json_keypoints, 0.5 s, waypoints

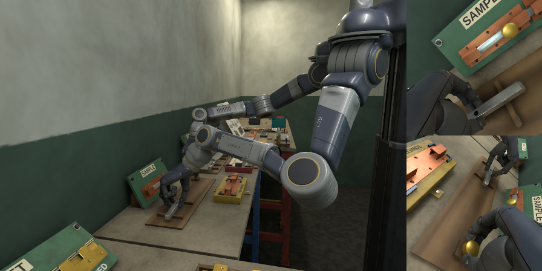R 563 -95 862, 0 0 -100, 0 100 0, 18, tips 15 29 124, 25 61 126, 7 63 125, -10 40 58, -21 40 53. L 544 186 848, 0 0 -100, -100 -4 0, 9, tips 15 -33 124, 23 -57 125, 7 -57 125, -10 -40 62, -21 -39 56. Base. Camera 258 921 1192, 26 -95 -17, -97 -26 -1
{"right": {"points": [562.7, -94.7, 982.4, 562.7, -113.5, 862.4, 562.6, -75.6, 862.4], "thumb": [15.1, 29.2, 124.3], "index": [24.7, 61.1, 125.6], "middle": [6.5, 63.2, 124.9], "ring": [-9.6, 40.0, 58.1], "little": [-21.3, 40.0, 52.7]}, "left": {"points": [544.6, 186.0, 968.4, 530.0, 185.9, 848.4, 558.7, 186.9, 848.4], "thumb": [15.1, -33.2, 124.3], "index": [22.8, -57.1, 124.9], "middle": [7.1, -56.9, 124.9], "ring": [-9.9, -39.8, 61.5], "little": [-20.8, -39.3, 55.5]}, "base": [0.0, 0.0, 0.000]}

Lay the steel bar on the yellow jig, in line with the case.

{"right": {"points": [562.5, -94.6, 990.1, 562.4, -106.2, 870.1, 562.4, -82.9, 870.1], "thumb": [17.1, 43.8, 120.3], "index": [22.9, 52.4, 122.8], "middle": [6.1, 56.9, 122.4], "ring": [-10.1, 41.6, 56.5], "little": [-21.5, 41.6, 51.1]}, "left": {"points": [543.2, 185.8, 977.2, 532.9, 185.9, 857.3, 552.9, 186.6, 857.2], "thumb": [16.9, -52.8, 117.4], "index": [21.7, -48.4, 121.2], "middle": [5.7, -48.0, 120.6], "ring": [-9.9, -40.3, 58.4], "little": [-20.9, -39.8, 52.6]}, "base": [0.0, -0.1, 0.000]}
